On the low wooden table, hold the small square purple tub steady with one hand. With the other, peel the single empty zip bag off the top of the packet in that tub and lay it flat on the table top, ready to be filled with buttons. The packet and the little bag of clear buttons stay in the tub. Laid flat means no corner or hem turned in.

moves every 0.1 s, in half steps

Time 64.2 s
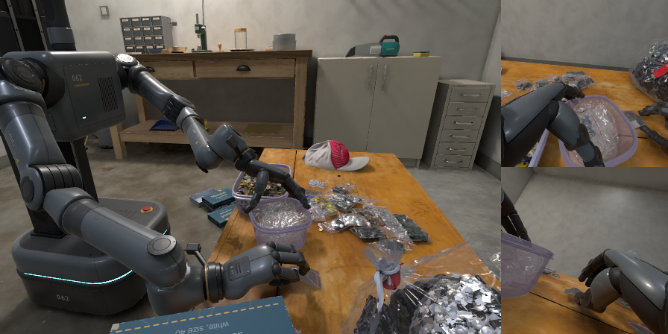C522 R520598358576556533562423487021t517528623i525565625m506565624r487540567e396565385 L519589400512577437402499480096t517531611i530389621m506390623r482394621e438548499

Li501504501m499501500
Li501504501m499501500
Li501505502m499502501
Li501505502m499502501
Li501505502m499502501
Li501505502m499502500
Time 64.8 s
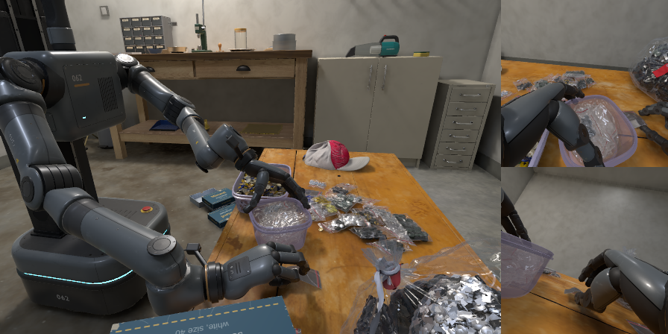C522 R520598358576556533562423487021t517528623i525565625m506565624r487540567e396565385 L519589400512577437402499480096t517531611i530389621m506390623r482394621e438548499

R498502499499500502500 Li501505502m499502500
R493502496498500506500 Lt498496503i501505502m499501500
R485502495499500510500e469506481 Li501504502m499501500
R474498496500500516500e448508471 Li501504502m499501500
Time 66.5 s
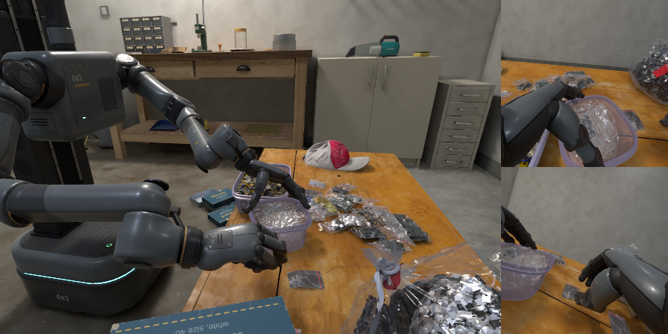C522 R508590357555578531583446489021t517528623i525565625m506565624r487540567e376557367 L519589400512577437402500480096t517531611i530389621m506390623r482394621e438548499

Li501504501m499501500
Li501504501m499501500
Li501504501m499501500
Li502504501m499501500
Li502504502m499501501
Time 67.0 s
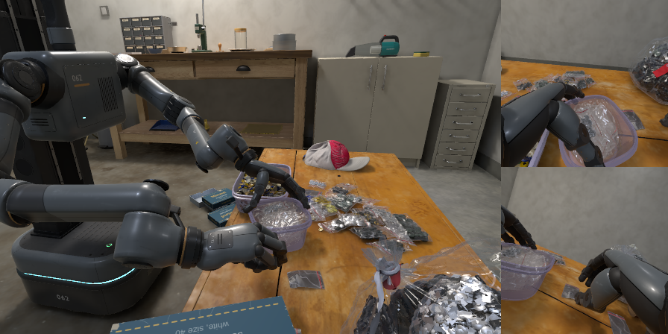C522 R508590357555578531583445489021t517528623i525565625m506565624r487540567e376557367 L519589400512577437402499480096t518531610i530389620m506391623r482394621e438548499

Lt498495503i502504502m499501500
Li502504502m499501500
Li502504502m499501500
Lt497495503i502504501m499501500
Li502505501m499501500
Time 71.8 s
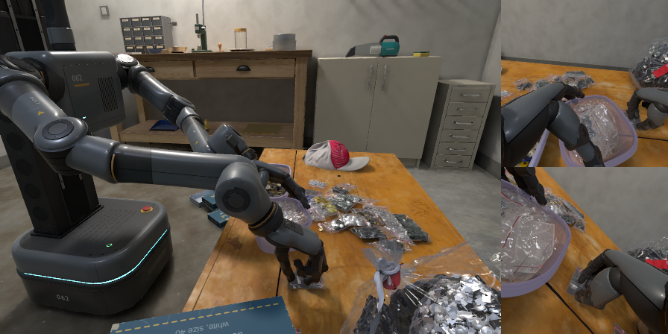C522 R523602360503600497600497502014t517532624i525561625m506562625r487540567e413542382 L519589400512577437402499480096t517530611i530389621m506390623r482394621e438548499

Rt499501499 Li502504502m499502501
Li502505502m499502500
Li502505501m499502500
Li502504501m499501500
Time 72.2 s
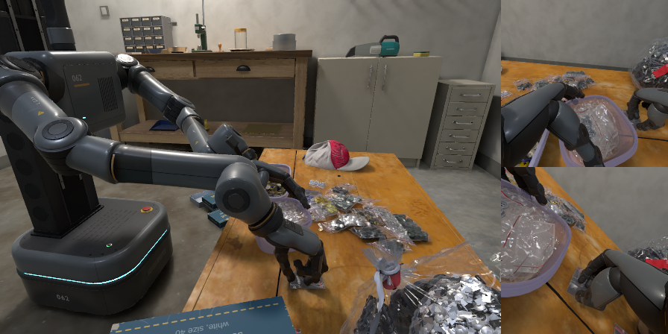C522 R523603360503600497600497502013t517532623i525561625m506562625r487540567e413542382 L519589400512577437402499480096t517530611i530389621m506391623r482394621e438548499

Li502504501m499501500
Li502504502m499501500
Li502504502m499501500
Li502504502m499502500
Li502505501m499502500
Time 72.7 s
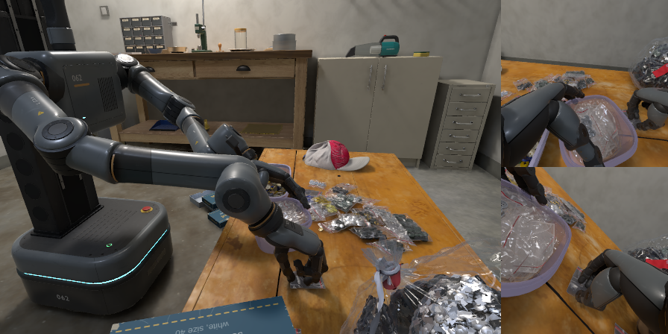C522 R523603360503600497600497502013t516532623i525561625m506562625r487540567e413542382 L519589400512577437402499480096t517530611i530388621m506390623r482394621e438548499

Li502504501m499502500
Rt500500501 Li502504501m499501500
Li502504502m499501501
Rt500496501i500504500m500503500 Li502504502m499501501
Rt500495500 Li502504502m499502501
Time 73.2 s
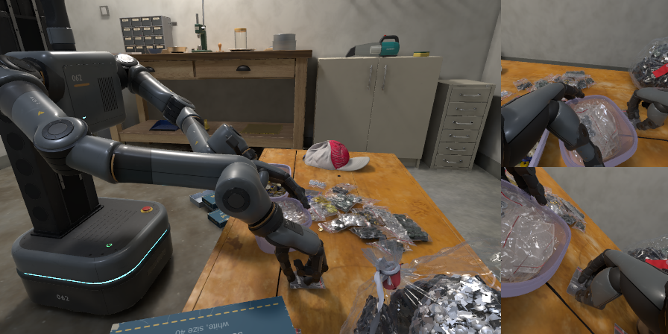C522 R523602360503600497600497502014t517532624i525562625m506562625r487540567e413542382 L519589400512577437402499480096t517530611i530388621m506390623r482394621e438548499

Li502505502m499502500
Rt500494500 Li502504501m499502500
Li502504501m499501500
Rt500494501 Li502504501m499501500
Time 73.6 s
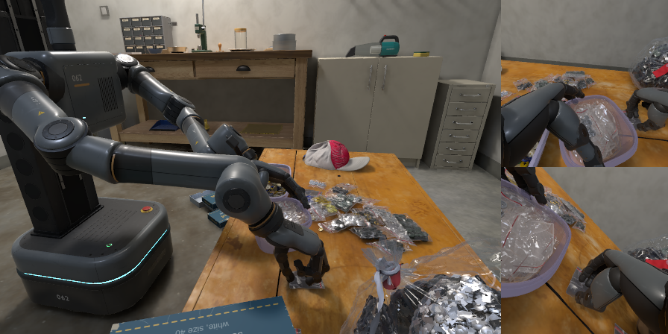C522 R523603360503600497600497502019t517530623i525565625m506565625r487540567e413542382 L519589400512577437402499480096t517530611i530389621m506390623r482394621e438548499

Li502504502m499501500
Li502504502m499502500
Li502504502m499502501
Li502505502m499502501
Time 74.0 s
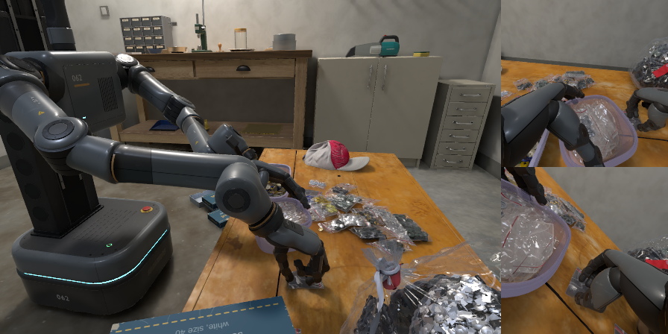C522 R524603360503600497600497502020t517528623i525565625m506565625r487540567e413542382 L519589400512577437402499480096t517530611i530389621m506390623r482394621e438548499

Li502504502m499501501
Li502504501m499502500
Lt498496503i502504501m499502500
Lt499495504i500506502
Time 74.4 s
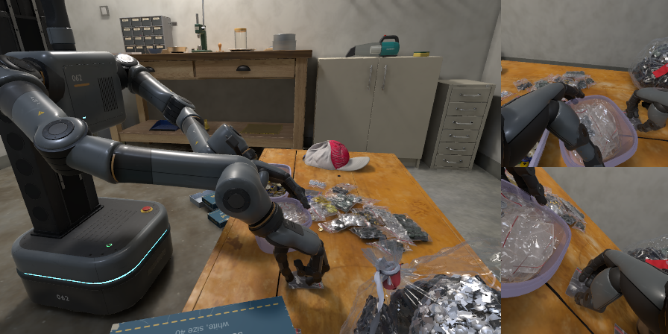C522 R524603360503600497600497502020t517528623i525565625m506565625r487540567e413542382 L519589400512577437402499480096t517530611i530389621m506391623r482394621e438548499

hold
hold
hold
hold
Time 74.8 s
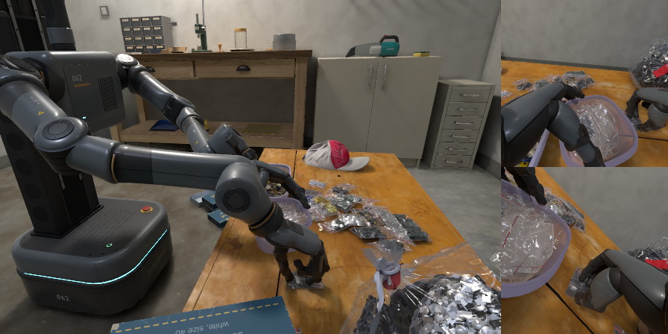C522 R523603360503600497600497502020t517528623i525565625m506565625r487540567e413542382 L519589400512577437402499480096t518530612i530389621m506391623r482394621e438548499

hold
hold
hold
Rt500497501
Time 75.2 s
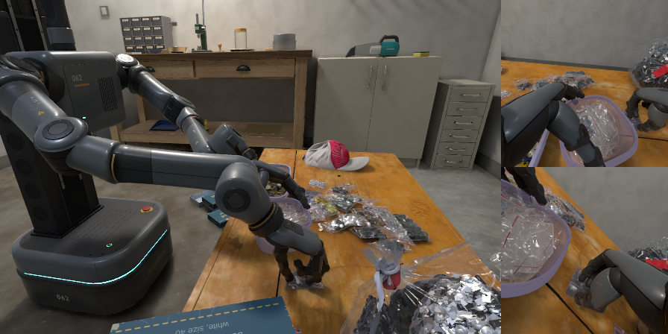C522 R523603360503600497600497502020t517528623i525565625m506565625r487540567e413542382 L519589400512577437402499480096t518530612i530389621m506391623r482394621e438548499

hold
hold
hold
hold
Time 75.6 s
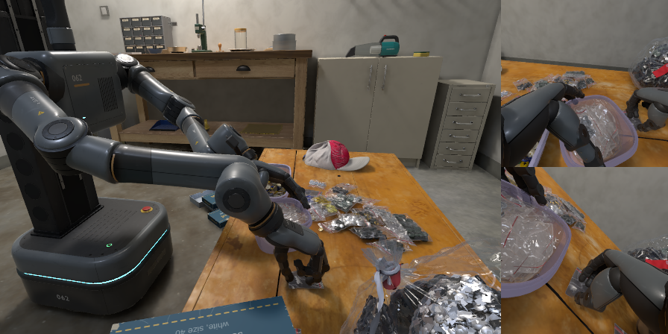C522 R523602360503600497600497502020t517528624i525565625m506565625r487540567e413542382 L519589400512577437402499480096t518530612i530389621m506391623r482394621e438548499

hold
hold
hold
hold
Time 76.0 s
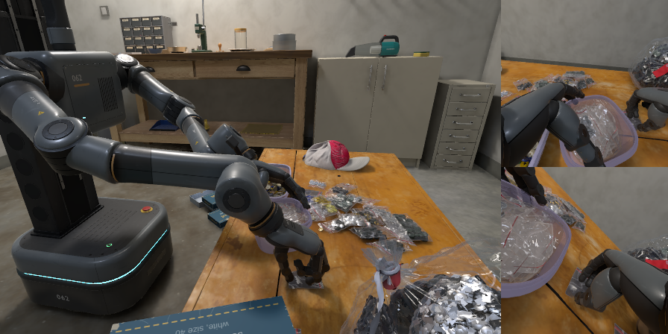C522 R523602360503600497600497502020t517528624i525565625m506565625r487540567e413542382 L519589400512577437402499480096t518530612i530389621m506391623r482394621e438548499

hold
hold
hold
R498500499
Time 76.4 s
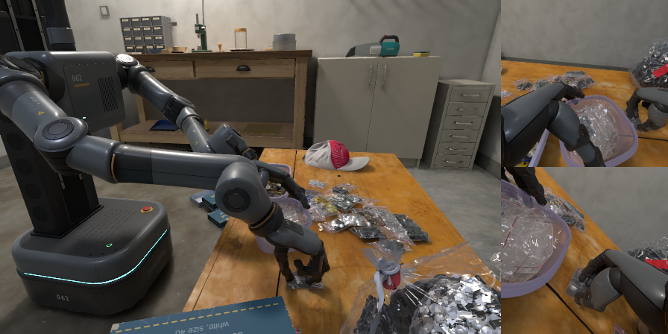C522 R523602360503600497600497502020t517528624i525565625m506565625r487540567e413542382 L519589400512577437402499480096t518530612i530389621m506391623r482394621e438548499

R498492499
R500478500
R497468500500500497500t500502500
R483462496505498488500t500503499
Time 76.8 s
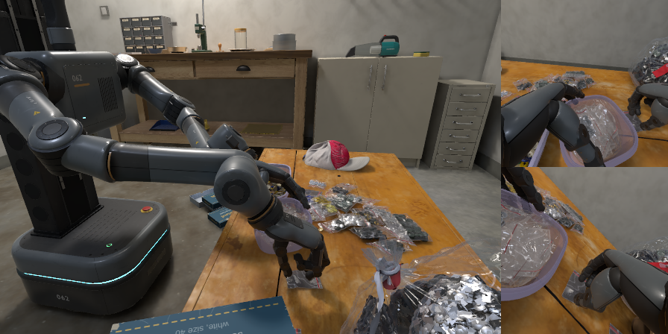C522 R523598360504600497600496502023t517526624i525565625m506565625r487540567e411542379 L519589400512577437402499480096t518530612i530389621m506391623r482394621e438548499

R465460491508496478500e421514435
R457466489511496472500
R456478493512494471500 Lt497496503i500506502
R458488493512494474500
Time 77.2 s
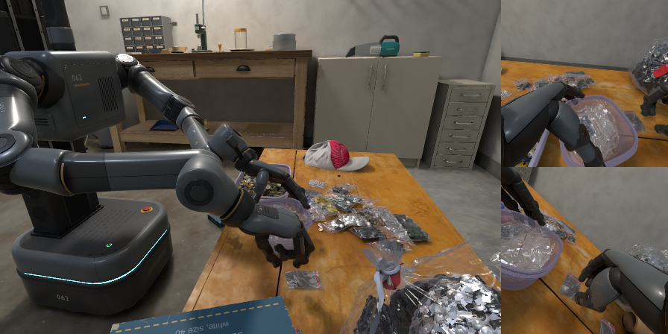C522 R515591358522598504597478504020t517529623i525565625m506565625r487540567e393546367 L519589400512577437402499480096t518530612i530389621m506391623r482394621e438548499

R461490493511496475500
R467492493508496478500
R474496493507496482500
R484498497
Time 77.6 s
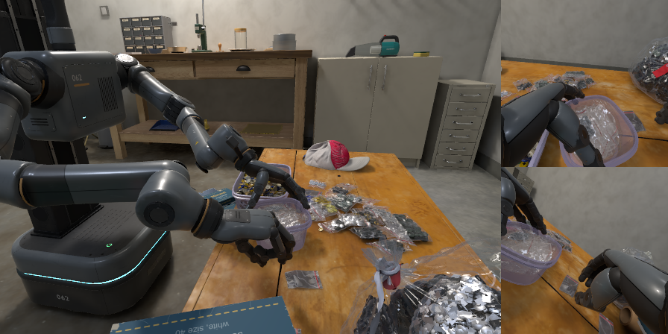C522 R509589357537592511592462505020t517529623i525565625m506565625r487540567e381548363 L519589400512577437402500480096t518531612i530390621m506391623r482394621e438548499

hold
R500500500500500500500
hold
R504502501t500497500i500502500m500503500
R516508503498502509500
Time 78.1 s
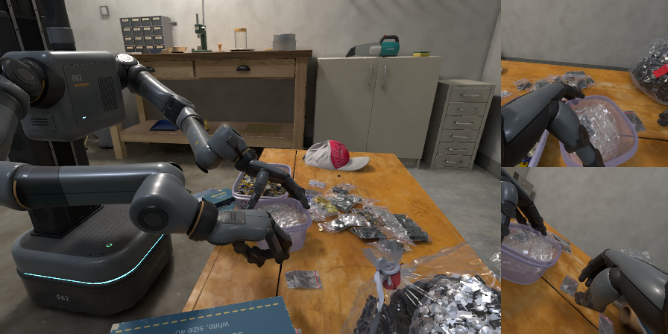C522 R508589357538592512592461505021t517528623i525566625m506565625r487540567e380549362 L519589400512577437402500480096t517531612i530390621m506391623r482394621e438548499

R532514506495502522500
R544518507492504530500
R552520508490506533500
R550522506488506532500
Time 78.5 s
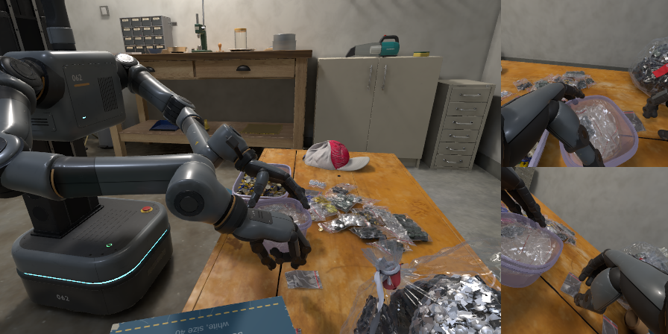C522 R516593358520598506598480504025t517526623i525567625m506568625r487540567e395546368 L519589400512577437402500480096t517531612i530390621m506391623r482394621e438548499

R547522506489504531500
R537532506492504525500
R527542505494504519500
R514538502496502510500
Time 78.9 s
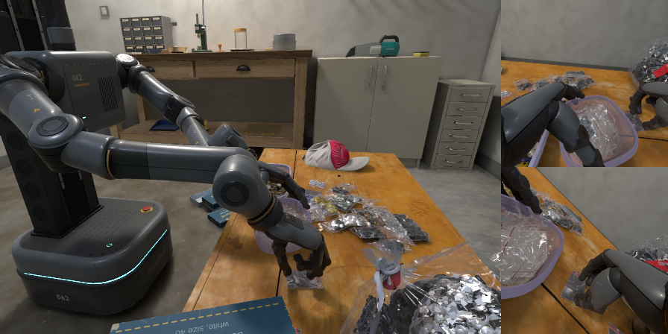C522 R523600359501600500600499502025t517526623i525567625m506568625r487540567e414540382 L519589400512577437402500480096t517531612i530390621m506391623r482394621e438548499

R504522501
R500516497
R501512498
hold
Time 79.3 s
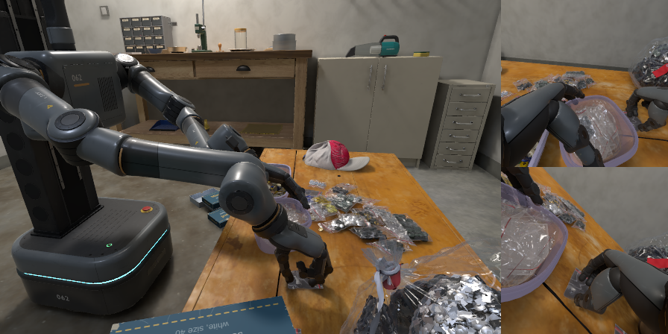C522 R524603359500600499600500502025t517525623i525567625m506568625r487540567e417539386 L519589400512577437402500480096t517531612i530390621m506391623r482394621e438547499

Rt500498500i500503500m500502500
Ri500504500 Lt499496502i500505502
hold
Ri500503500
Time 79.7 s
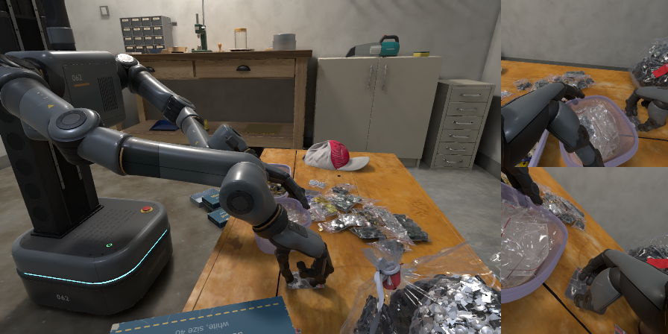C522 R524603359500600499600500501028t517525623i525569625m506569625r487540567e417539386 L519589400512577437402500480096t517531612i530390621m506391623r482394621e438548499

Ri500503500
R497506500499500502500t500498501
R497506500500500503500t500496501i500504500m500502500
R498506499500500503500t500495501m500503500
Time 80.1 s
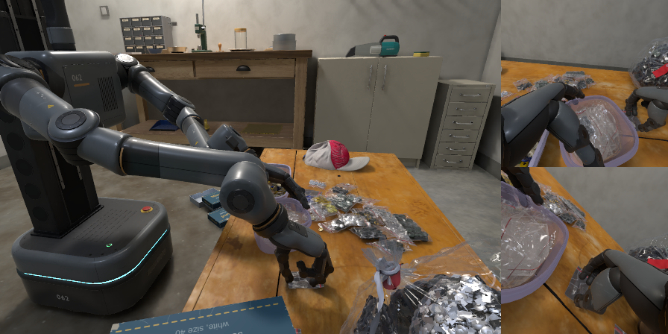C522 R524603359499600499600501502029t517525624i526571624m506570625r487540567e418539386 L519589400513577437402500480096t518532612i530390621m506391623r482394621e438548499

Rm500502500
Rt500495500
hold
hold
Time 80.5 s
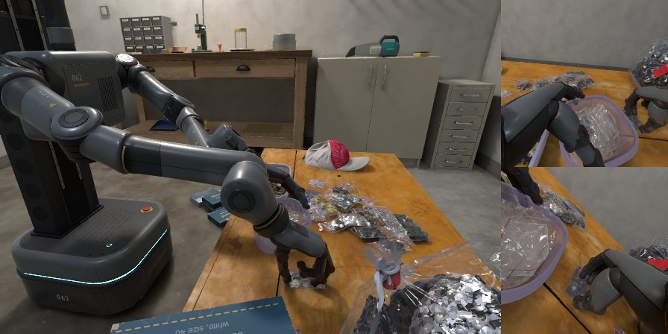C522 R524603359499600499600501502036t517520624i526573624m506572625r487540567e418538387 L519589400513577437402500480096t518532612i530390621m506391623r482394621e438548499

Ri500500501
Rt500504499m500499499r500500499
Rt501509499i500498500m500497499r500500497
R498508499
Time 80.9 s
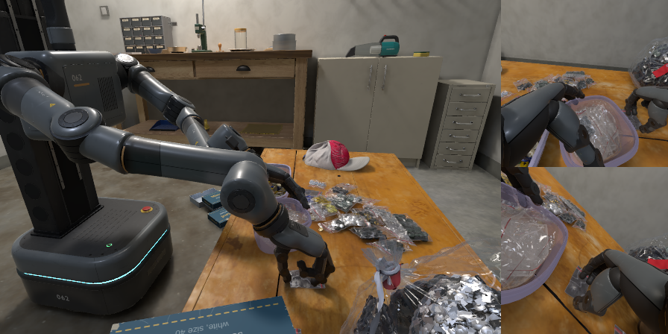C522 R524603359499600499600501502035t517521623i526572625m506571624r487540567e418538387 L519589400513577437402500480096t518532612i530390621m506391623r482394621e438548499

Rt500499501m500501501r500500501
Rr500500502
hold
hold
hold
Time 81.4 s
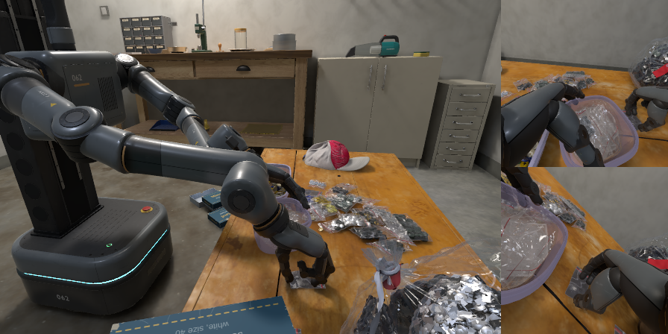C522 R524603359499600499600501502031t517524624i526571624m506571625r487540567e418538387 L519589400513577437402500480096t518532612i530390621m506391623r482394621e438548499

R497500500t499496500 Lt499497502i500503501
R497490500 Lt500499500i500501500m500501500
R500474497 Lt500500499i500499500m500499500r500499500
R500462497t500501500 Lt500500499i500498499m500498499r500498499
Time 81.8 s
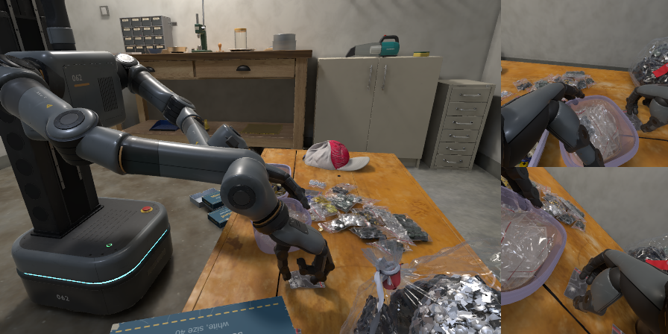C522 R524600359499600499600501501034t516521624i526571624m506571625r487540567e417538385 L519589400513577437402500480096t518533610i530389621m506391623r482394621e438548499

R491458498501500496500 Lt499501498i500498498m500497498r500497498
R478458495502500491500 L500500500t499502498i500498498m500496498r500497498
R470456492504498490500 L500490500t499505496i501490493m500489493r499493495
R464452493503498487500e436504439 L500476500t498504496i502485489m500481486r498479485
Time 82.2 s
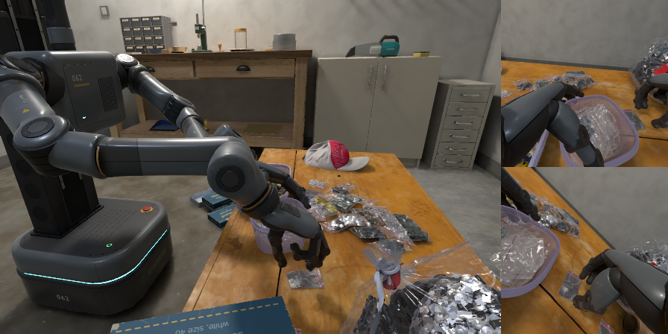C522 R520591358504600500600496502033t517522624i526571624m506571625r487540567e407540375 L519589400513577437402500480096t518535608i530385618m506386620r482390619e438548499

R458452490505498485500 L500452503t499502498m500483487e518486516
R451458489506496484500 L499430507i501490491m500490492e524480524
R449462488504496483500 L497416519m500496497r499494495e525482535
R448466490503496481500 L492412530e526486543
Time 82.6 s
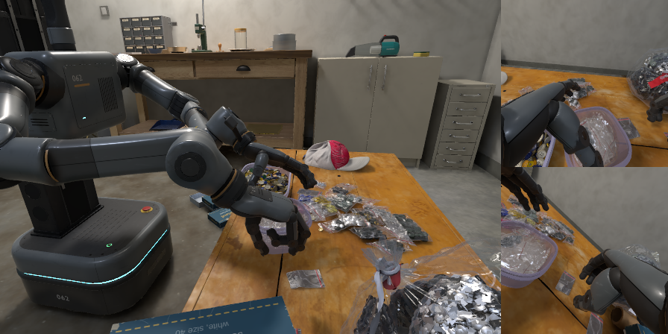C522 R511582356516599503599484504033t517522624i526571624m506571625r487540567e391541363 L518575402513577437402500480096t517537606i532371607m506370608r480370605e442544504

R451470489504498483500 L485420542499500502500r500499499e524494555
R458474490506498484500 L475434547
R467478493503498487500 L472454542
R473484495502498491500 L477472530
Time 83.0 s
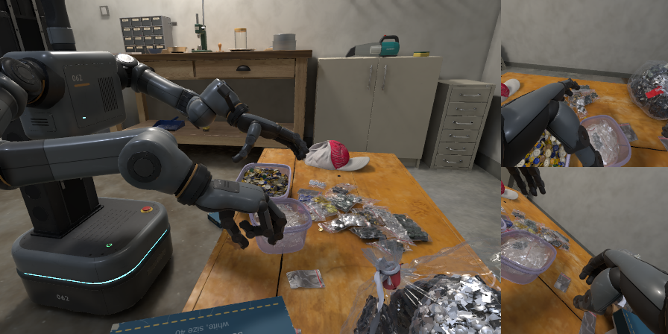C522 R502576354527596506596472505033t517522624i526571624m506571625r487540567e377540358 L514561411513577437402500480096t517537606i532370606m506369608r480369604e446544516

R486492498 L487488515i500500501
R496498499501500498500
hold
hold
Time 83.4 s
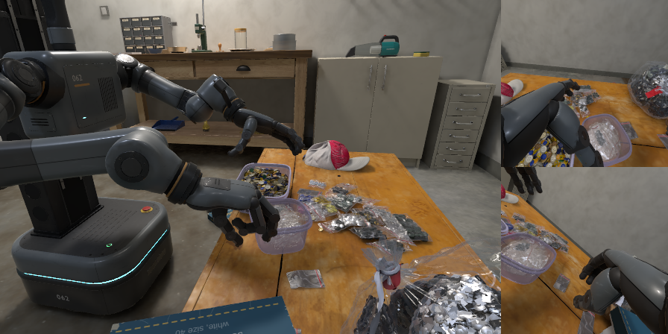C522 R500575354530595506595470505033t517522624i526571624m506571625r487540567e374540357 L512559413513577437402500480096t517537606i532370607m506369608r480369604e446545518

hold
hold
hold
hold
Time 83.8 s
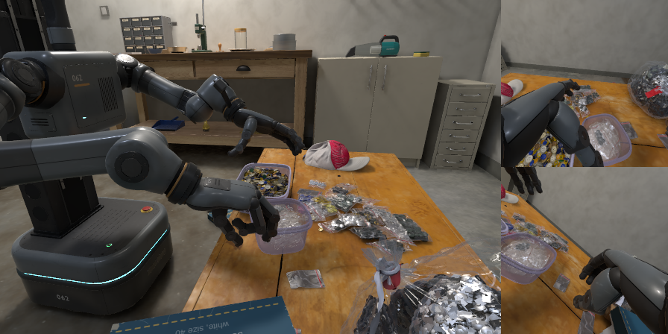C522 R500575354529595507595470505033t517522624i526571624m506571625r487540567e374540357 L512559413513577437402500480096t517537606i532370607m506369608r480369604e446545518

hold
hold
hold
hold
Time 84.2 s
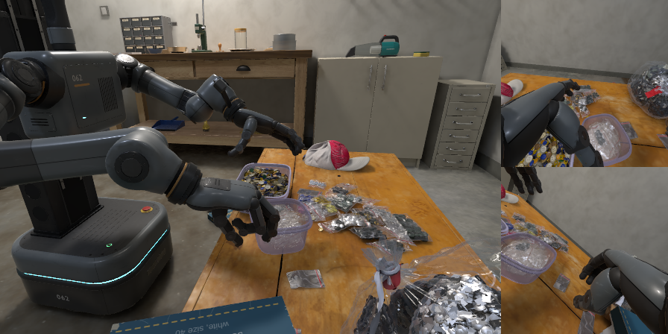C522 R500575354529595507595470505033t517522624i526571624m506571625r487540567e374540357 L512559413513577437402500480096t517537606i532370607m506369608r480369604e446545518

hold
hold
hold
hold
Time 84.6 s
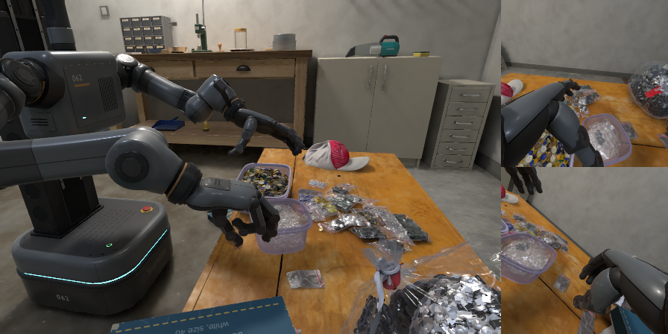C522 R500575354529595507595470505033t517522624i526571624m506571625r487540567e374540357 L512559413513577437402500480096t517537606i532370607m506369608r480369604e446545518

done
